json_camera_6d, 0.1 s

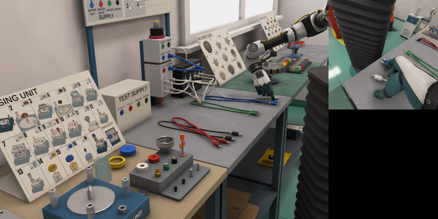R 517 -63 1667, 44 86 25, -14 34 -93, 51, tips 15 2 125, 15 91 126, 6 44 75, -10 40 66, -21 39 60. Base. Camera 548, -4 -94 -34
{"arm": {"position": [0.517, -0.063, 1.667], "rotation": [0.888, -0.375, -0.266, -0.136, 0.339, -0.931], "gripper": 0.051, "thumb": [0.015, 0.002, 0.125], "index": [0.015, 0.091, 0.126], "middle": [0.006, 0.044, 0.075], "ring": [-0.010, 0.040, 0.066], "little": [-0.021, 0.039, 0.060]}, "base": [0.000, 0.000, 0.000]}

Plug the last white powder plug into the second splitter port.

{"arm": {"position": [0.522, -0.062, 1.666], "rotation": [0.895, -0.406, -0.186, -0.041, 0.341, -0.939], "gripper": 0.050, "thumb": [0.015, 0.002, 0.124], "index": [0.014, 0.091, 0.126], "middle": [0.006, 0.044, 0.075], "ring": [-0.010, 0.040, 0.066], "little": [-0.021, 0.040, 0.060]}, "base": [0.000, 0.000, 0.000]}
